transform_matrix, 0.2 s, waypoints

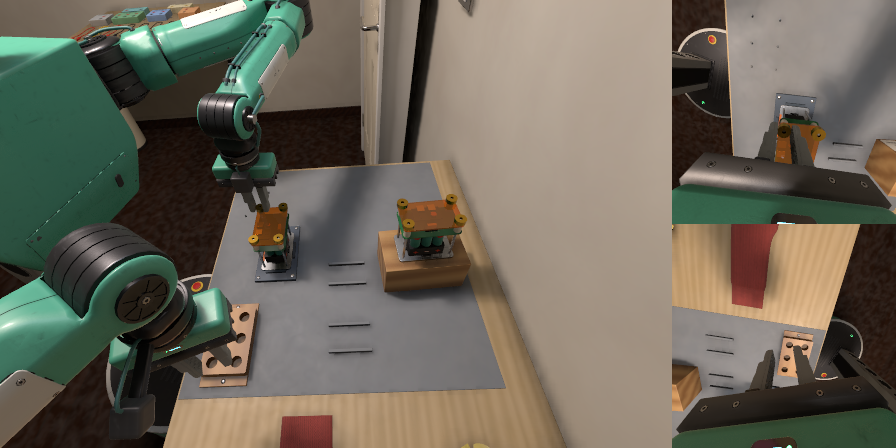R 487 -199 174, 1 0 -100, -83 -56 -1, 28. L 401 131 117, 0 0 -100, 98 19 0, 19. Base. Camera 707 -286 592, -21 63 -75, 97 24 -7
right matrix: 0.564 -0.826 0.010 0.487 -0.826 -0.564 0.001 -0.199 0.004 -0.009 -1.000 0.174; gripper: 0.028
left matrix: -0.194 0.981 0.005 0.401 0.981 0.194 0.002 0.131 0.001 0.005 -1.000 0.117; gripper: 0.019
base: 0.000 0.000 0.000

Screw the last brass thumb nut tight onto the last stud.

left matrix: -0.190 0.982 0.004 0.401 0.982 0.190 0.002 0.131 0.002 0.004 -1.000 0.118; gripper: 0.000
